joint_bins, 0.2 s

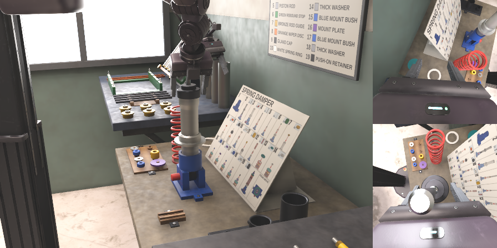R joints 94 34 -126 102 -33 12 -122, 432 -39 315, -8 46 -88, 98 17 0, 79. L joints 70 66 -98 82 -36 20 -131, 545 315 301, 30 -51 -81, -86 -50 0, 66. Torso joints 942. Base. Camera 424 -1138 575, 0 95 -31, 100 -1 -3

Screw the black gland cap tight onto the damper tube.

133 114 122 112 122 155 94 129 128 128 128 129 128 128 128 153 128 128 128 128
